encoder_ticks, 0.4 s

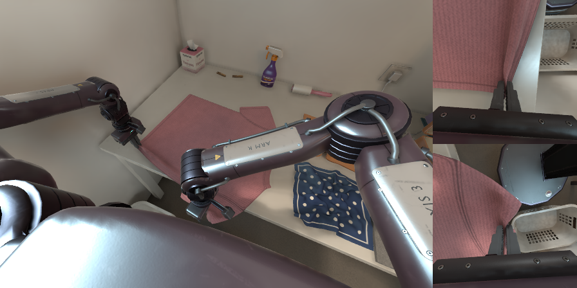R joints 93 -16 -113 102 -66 -2 127, 249 117 35, -1 0 -100, -99 17 1, 5. L joints 98 81 -120 90 -68 1 -1, 398 506 31, -1 0 -100, -99 17 1, 3. Torso joints 707. Base. Head 20 54. Camera 123 30 628, 55 20 -81, 34 -94 0
3107,1868,763,3211,1299,2027,3489,5,3158,2972,682,3075,1277,2056,2040,3,707,0,0,2048,2276,2666

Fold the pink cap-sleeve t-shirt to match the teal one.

3146,1911,818,3231,1270,2080,3470,7,3170,2948,695,3056,1232,2070,2048,0,707,0,0,2048,2276,2666
